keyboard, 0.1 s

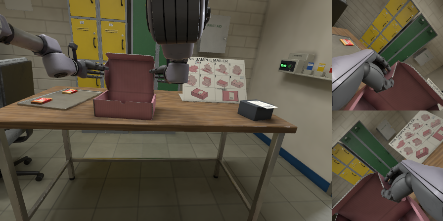R -50 99 822, -81 17 57, 58 2 82, 24, tips 15 31 124, 23 70 125, 5 69 125, -12 63 121, -32 64 110. L -280 98 824, 81 16 56, 57 -3 -82, 24, tips 15 -31 124, 23 -70 126, 5 -69 125, -12 -62 122, -31 -63 110. Base. Camera 1097, 2 33 94, 100 -6 0

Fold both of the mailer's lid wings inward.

R> d5 x8 thumb 0 -1 0 index 1 1 1 middle 0 2 1 ring 0 1 0 little -1 1 0 L> a5 x9 thumb 0 1 0 index 0 -1 0 middle 0 -1 1 ring 0 -1 -1 little 0 -1 0
